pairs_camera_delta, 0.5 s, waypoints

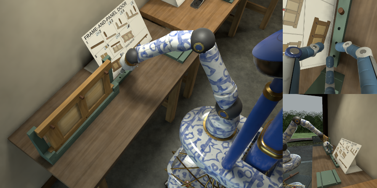R -83 -153 1489, -20 6 98, 44 90 4, 28, tips 0 -22 146, 18 11 146, -19 11 147. Base. Camera 1242, 0 -57 -82

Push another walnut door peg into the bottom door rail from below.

position x=+29 y=-50 z=+36 rotation rx=-20.2 ry=+10.7 rz=+16.8 grip=-1 thumb thumb_x=+0 thumb_y=+1 thumb_z=+0 index index_x=+0 index_y=+0 index_z=+0 middle middle_x=+0 middle_y=+0 middle_z=+0
